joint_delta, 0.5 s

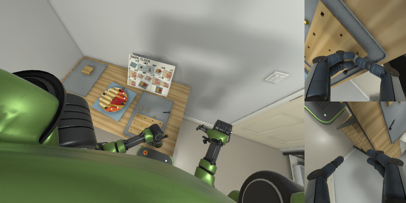R joints 11 -14 110 -14 -102 -69, 384 -253 978, 24 35 -91, 52 74 42, 56, tips 0 -37 145, 12 36 147, -12 36 147. L joints -45 -21 101 22 -83 82, 245 55 892, 23 20 -95, -73 -61 -30, 0, tips 0 9 128, 12 -9 131, -12 -9 131. Torso joints 842. Base. Camera 91 21 1828, 43 16 -89, 34 -94 0

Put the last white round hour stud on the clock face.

R500500500500500500501t500500500i500500500 L562477584491422465499t500499499i500502499m500501499 B500500500
